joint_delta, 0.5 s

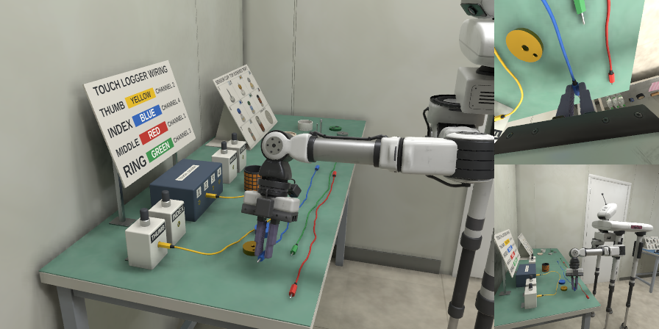R joints -94 102 92 100 -80 -86 -90, 623 433 55, 5 36 -93, -99 13 0, 12. Torso joints 505. Base. Camera 398 1232 563, 29 -89 -35, -95 -31 -1

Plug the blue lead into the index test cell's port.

R509520455486467507636488 B500500500
